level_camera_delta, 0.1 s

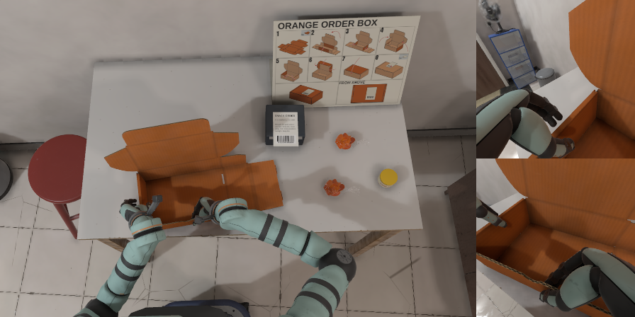R -156 1274 275, -52 77 -38, -16 35 92, 3, tips 14 27 105, 18 42 105, 7 45 105. L -314 1245 314, 17 86 48, 98 -10 -18, 29, tips 13 -18 104, 18 -60 105, 3 -60 105. Base. Camera 1326, -2 94 34, 100 3 0

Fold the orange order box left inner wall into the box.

R503489499499499499505t500497500i500508500m501506500 L508475496500526496501t500500500i500500500m500500500 B500500500
